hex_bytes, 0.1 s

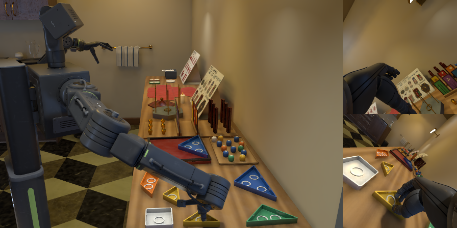R 90 560 767, 1 98 18, 2 -18 98, 13, tips 12 26 104, 20 52 106, 5 52 105, -8 34 55, -18 33 50. L -362 208 1668, 63 76 14, -74 64 -17, 81, tips 13 10 103, 18 -89 104, 3 -90 105, -11 -90 102, -24 -88 86. Base. Camera 606, 0 31 95, 100 0 0

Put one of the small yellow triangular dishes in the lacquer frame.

8097F483C800800800D54800800800800800800800800800800800800800800800800800800800800800000800800800800800800800800800800800800800800800800800800
